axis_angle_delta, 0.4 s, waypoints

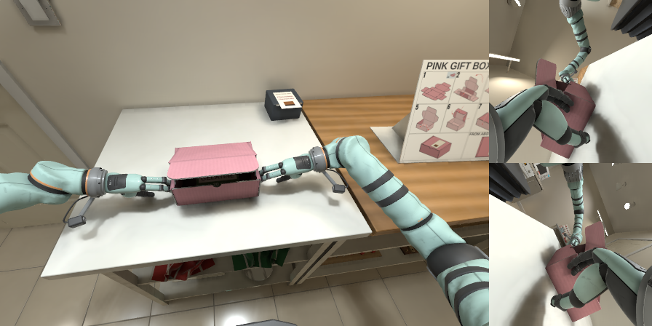R 485 -139 900, 25 55 -80, -19 84 51, 51, tips 13 6 105, 18 72 105, 3 67 105. L 480 152 900, 28 -54 -80, 15 84 -51, 51, tips 13 -6 105, 18 -72 106, 3 -68 105. Base. Head -8 38. Camera 167 -12 1325, 67 -11 -74, -14 -99 2

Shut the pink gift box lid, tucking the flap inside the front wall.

right position: -0.2 0.2 1.5; rotation: -0.06 1.00 -0.01 8.6; gripper: 5.6; thumb: 0.0 0.1 0.0; index: 0.0 0.0 0.0; middle: 0.0 1.2 0.0
left position: -0.2 -0.3 1.5; rotation: 0.06 1.00 -0.05 9.0; gripper: 5.6; thumb: 0.0 0.0 0.0; index: 0.0 -0.1 0.0; middle: 0.0 -1.1 0.1
base: 0.0 0.0 0.0
